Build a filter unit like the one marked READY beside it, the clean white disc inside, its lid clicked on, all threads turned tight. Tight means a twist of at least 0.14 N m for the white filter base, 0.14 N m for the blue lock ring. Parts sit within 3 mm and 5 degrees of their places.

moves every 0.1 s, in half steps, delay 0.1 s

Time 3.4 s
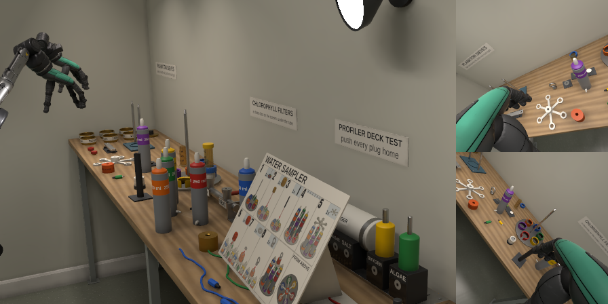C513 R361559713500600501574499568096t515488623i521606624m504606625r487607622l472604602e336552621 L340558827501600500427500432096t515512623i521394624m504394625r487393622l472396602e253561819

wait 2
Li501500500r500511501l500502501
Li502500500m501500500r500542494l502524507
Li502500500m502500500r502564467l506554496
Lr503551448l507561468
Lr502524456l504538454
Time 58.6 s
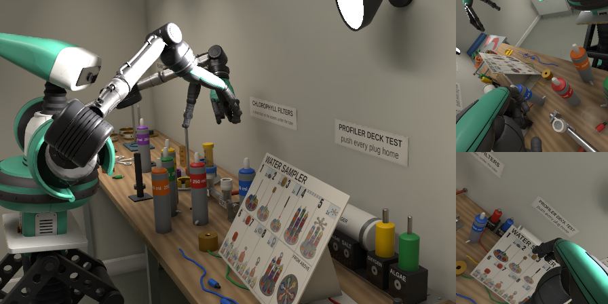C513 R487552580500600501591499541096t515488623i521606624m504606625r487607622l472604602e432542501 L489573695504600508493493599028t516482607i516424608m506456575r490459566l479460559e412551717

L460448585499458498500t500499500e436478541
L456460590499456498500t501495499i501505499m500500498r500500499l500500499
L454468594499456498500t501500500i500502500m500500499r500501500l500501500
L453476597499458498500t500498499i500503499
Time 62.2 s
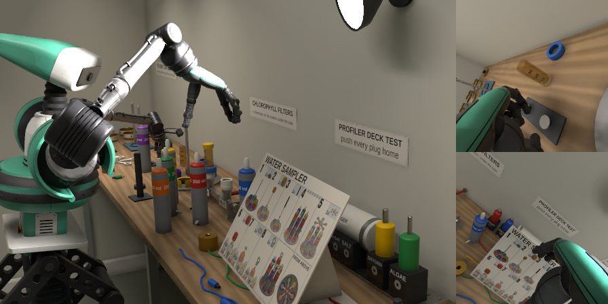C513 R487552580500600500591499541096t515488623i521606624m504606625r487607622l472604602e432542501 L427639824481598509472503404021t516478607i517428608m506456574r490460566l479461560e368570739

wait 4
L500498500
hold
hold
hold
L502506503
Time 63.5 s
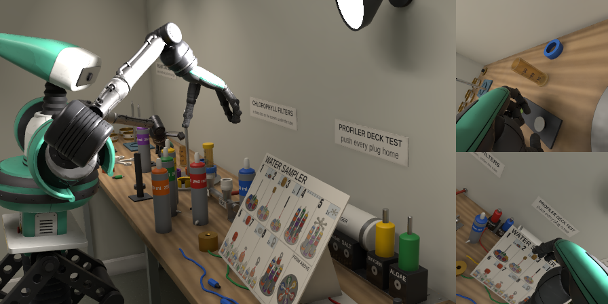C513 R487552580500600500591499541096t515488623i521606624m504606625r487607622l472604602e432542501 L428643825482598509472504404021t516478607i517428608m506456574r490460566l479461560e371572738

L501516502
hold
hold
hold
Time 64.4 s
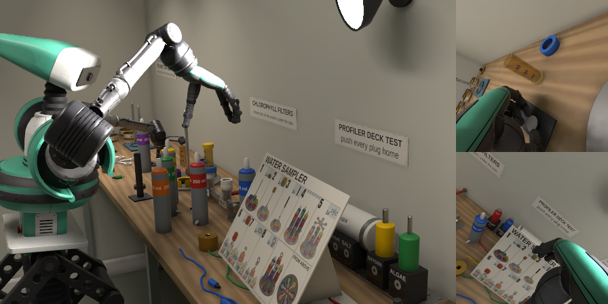C513 R487552580500600500591499541096t515488623i521606624m504606625r487607622l472604602e432542501 L428646825482598509472504404012t517472606i518434608m506456574r490460566l479461559e374575738

Lt500498500m500500501r500500501
Lt500496500
Lt500499500i500501500m500499500
Lt500499499i500502499m500500498r500500499l500499499
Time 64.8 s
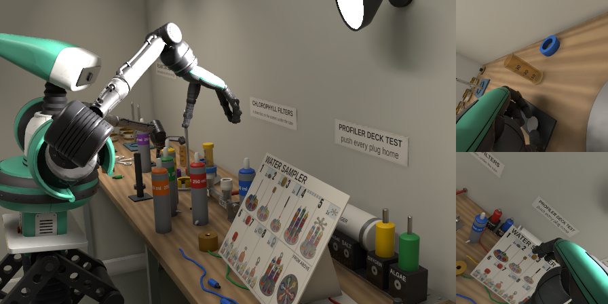C513 R487552580500600500591499541096t515488623i521606624m504606625r487607622l472604602e432542501 L428646825482598509472504404011t517473607i518437608m506457574r490460566l479461560e374575738

Lm500500497r500500497l500500498
Lt501498499i501503499m500500497l500500498
Lm500500497r500500497l500500498
Lr500499498l500499498
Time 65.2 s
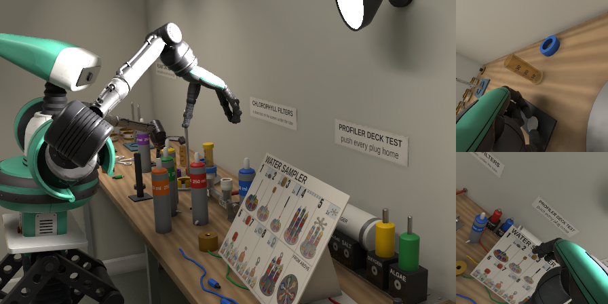C513 R487552580500600500591499541096t515488623i521606624m504606625r487607622l472604602e432542501 L428646825482598509472504404011t517472606i518437608m506457572r490460564l479461558e374574738

Lt500499500
L500500500
L500488500
L500468500
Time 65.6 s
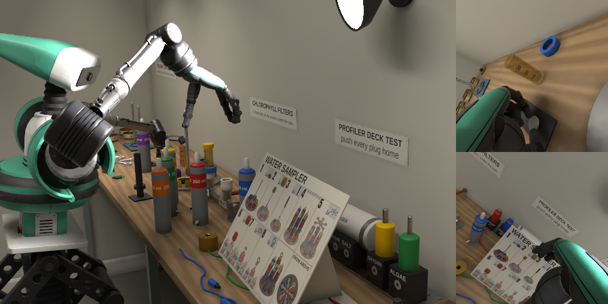C513 R487552580500600500591499541096t515488623i521606624m504606625r487607622l472604602e432542501 L428646825482598509472504404010t518471606i518437608m506457570r490459562l479460556e374574738

L499438498
L499414498
L499400498e480462502
L499394498498498501500
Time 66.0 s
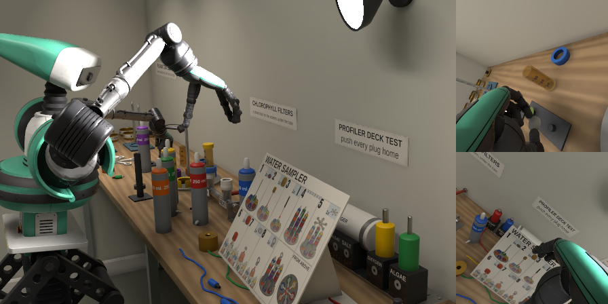C513 R487552580500600500591499541096t515488623i521606624m504606625r487607622l472604602e432542501 L428632825482598510472504404009t518471607i518437608m506457570r490459562l479460556e370570739

L499392498
L500392497
L499394491500498500500
L496396483
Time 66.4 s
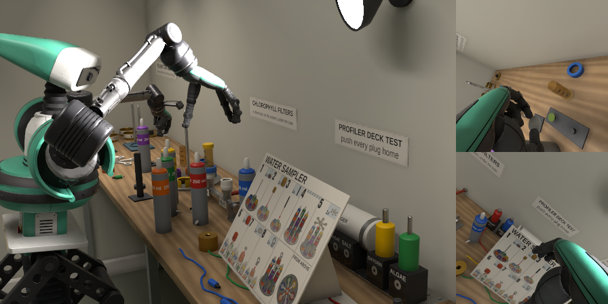C513 R487552580500600500591500541096t515488623i521606624m504606625r487607622l472604602e432542501 L428608825481598509473504404009t518471607i518437608m506457570r490459562l479460556e367563739

L492400469500496500500e482468495
L488408455498494501500
L485422437498492501500
L483436424498490501500
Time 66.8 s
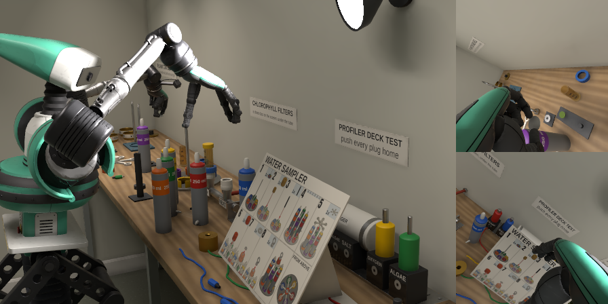C513 R487552580500600500591500541096t515488623i521606624m504606625r487607622l472604602e432542501 L426588817481598509477504403009t518471607i518437608m506457570r490459562l479460556e363557738

L481454411498490501500
L482470402498488501500
L488484396498486501500
L493492393498488501500
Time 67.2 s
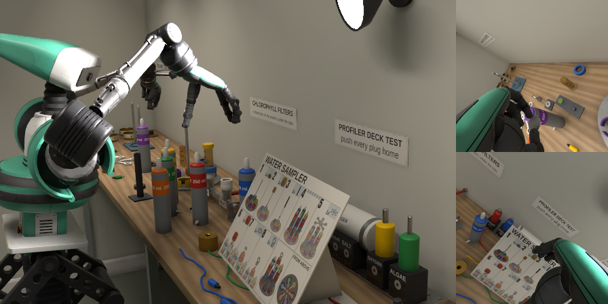C513 R487552580500600500591500541096t515488623i521606624m504606625r487607622l472604602e432542501 L422578797481598508485505401009t518471607i518437608m506457570r490459562l479460556e353558737

L499498391498488501500
L506500391498486501500
L514502395497486502500e512486499
L522502396496488501500e518468497
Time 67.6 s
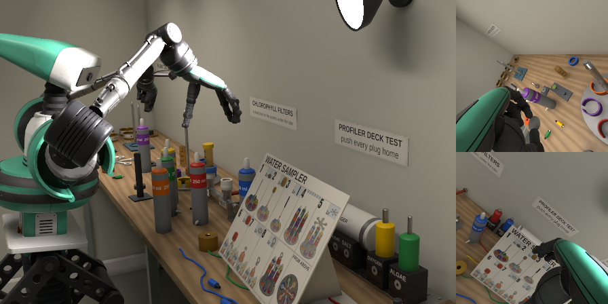C513 R487552580500600500591499541096t515488623i521606624m504606625r487607622l472604602e432542501 L423578774480598506494505400009t518471607i518437608m506457570r490459562l479460556e350559737

L530502398497488500500e524444493
L533502398498488501500e530426486
L534500400498488501500e539420479
L540500401498486501500e551424476
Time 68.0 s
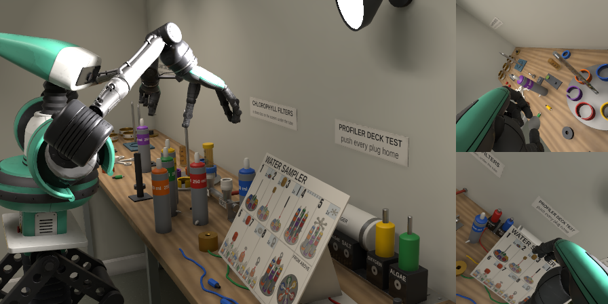C513 R487552580500600500591499541096t515488623i521606624m504606625r487607622l472604602e432542501 L429578753480598504503505400009t518471607i518437608m506457570r490459562l479460556e354549736

L546502402497486500500e564430472
L550502401497486500500e570436468
L553502401497488500500e577440460
L557502404497488500500e583448454
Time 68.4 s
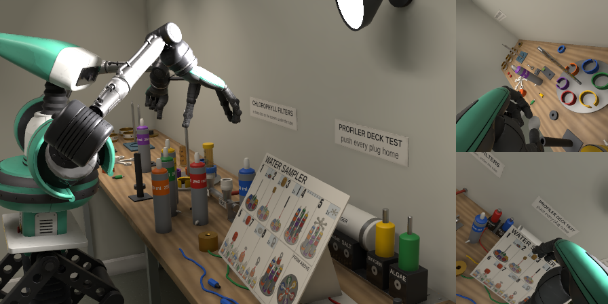C513 R487552580500600500591499541096t515488623i521606624m504606625r487607622l472604602e432542501 L438578732480598502513505401009t518471607i518437608m506457570r490459562l479460556e366534730

L562500407497486500500e589460452
L565502412498486501500e591472448
L572500418498488501500e589468435
L577500421497488500500e587474426
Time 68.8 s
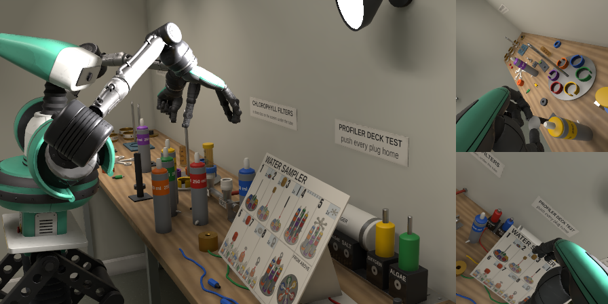C513 R487552580500600500591499541096t515488623i521606624m504606625r487607622l472604602e432542501 L451578713479598500522505403009t518471607i518437608m506457570r490459562l479460556e385525720

L581500428499488498500e587492429
L583506434499488498500e589512432
L585514440499488498500e586524432
L587524446499488498500e585534426
